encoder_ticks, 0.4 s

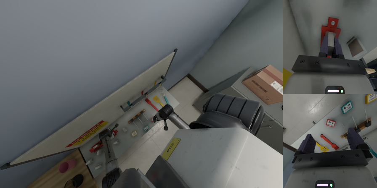R joints -38 -3 6 120 13 -87 26, 139 -217 209, -6 22 -97, 57 81 14, 94. L joints 10 3 -21 52 7 -60 97, 391 172 45, 0 0 -100, -99 17 0, 14. Torso joints 745. Base. Camera 197 -42 1036, 24 -27 -93, -75 -66 0
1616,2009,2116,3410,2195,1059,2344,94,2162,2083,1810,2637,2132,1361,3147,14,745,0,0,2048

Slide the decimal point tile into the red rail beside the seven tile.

1616,2009,2116,3410,2195,1059,2344,94,2166,2097,1818,2630,2147,1366,3129,0,745,0,0,2048
